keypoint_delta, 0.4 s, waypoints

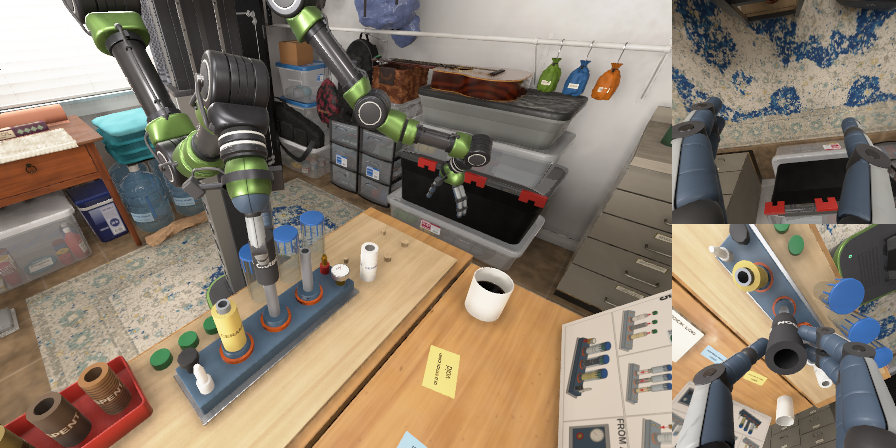R -119 313 370, 0 100 0, -23 0 97, 30, tips 0 -24 145, 12 23 146, -12 24 147. L 388 593 940, 0 100 0, -55 0 84, 126, tips 0 75 145, 12 -74 147, -12 -74 147. Base. Camera 1383, 0 59 81, 100 1 0

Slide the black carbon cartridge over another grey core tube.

R501532500496499514502499487t500508498i500494499m500493498 L500500500500501501500500501 B500500500
